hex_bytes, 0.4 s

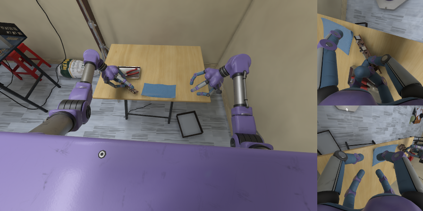R 246 657 494, -59 81 3, -53 -41 74, 60, tips 0 -39 179, 40 0 179, 0 40 179, -40 0 179. L -264 742 587, 52 85 -10, -49 20 -85, 0, tips 0 4 175, 110 0 179, -1 -15 181, 26 0 113. Camera 791, 0 88 48, 100 0 0

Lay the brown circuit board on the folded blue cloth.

800801800800800800B0F8008008008008008008008008008008008008437F079B96883F8C2FFF800800800800800800800800800800800800
